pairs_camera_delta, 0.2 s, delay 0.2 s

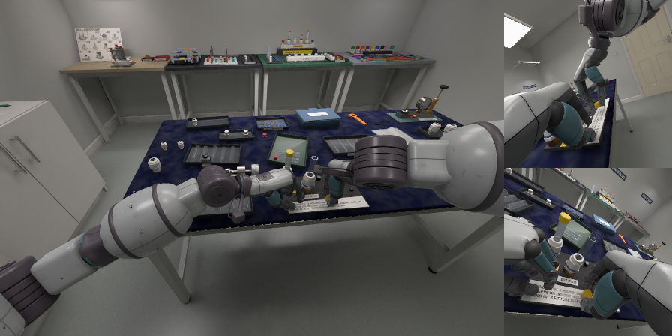R 236 86 584, 0 77 64, 24 -62 74, 15, tips 22 41 152, 34 76 154, 9 76 154. L 130 102 591, 58 58 58, -72 69 3, 0, tips 22 -44 153, 24 -73 155, 9 -54 93. Base. Head -1 40. Camera 496, 0 -76 -65

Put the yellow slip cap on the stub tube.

R: position x=-2 y=-64 z=-47 rotation rx=+0.1 ry=+0.0 rz=+0.0 grip=-15 thumb thumb_x=+1 thumb_y=+9 thumb_z=-3 index index_x=-1 index_y=-5 index_z=-1 middle middle_x=+0 middle_y=-5 middle_z=-2 | L: position x=+0 y=+7 z=+7 rotation rx=-0.4 ry=-0.2 rz=+0.2 grip=+20 thumb thumb_x=-4 thumb_y=+19 thumb_z=+3 index index_x=+0 index_y=+0 index_z=+0 middle middle_x=+0 middle_y=+0 middle_z=+0 | base forward=+0 left=+0 turn_left=+0.0 | head pan=-0.1 tilt=+0.1
